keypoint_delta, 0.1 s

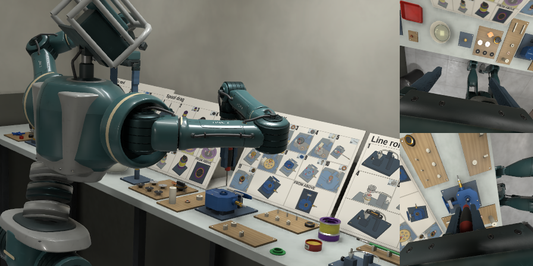R 106 457 1797, -1 100 0, -79 0 -61, 20. L -231 284 2043, 0 100 0, 64 0 -76, 110. Base. Camera 1416, 1 20 98, 100 -5 0

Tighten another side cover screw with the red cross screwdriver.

R510502502477500492521500505 L500501500
